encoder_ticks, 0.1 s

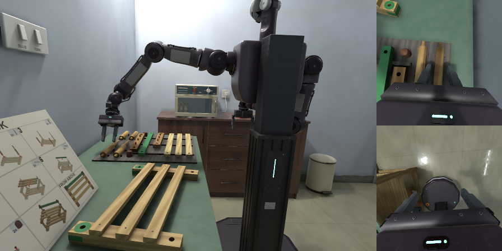R joints 3 0 -36 112 5 -114 32, 375 -14 72, 0 0 -100, 0 -100 0, 110. L joints -17 103 -56 64 -57 28 63, 27 745 75, -52 1 -85, 2 100 0, 41. Torso joints 715. Base. Camera -996 406 367, 98 -4 -21, -4 -100 3
2078,2052,1634,3317,2101,756,2413,110,1856,3221,1415,2772,1398,2367,2767,41,715,0,0,2048

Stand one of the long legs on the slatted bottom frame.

2078,2052,1634,3317,2101,756,2412,110,1843,3171,1422,2737,1415,2344,2762,41,715,0,0,2048
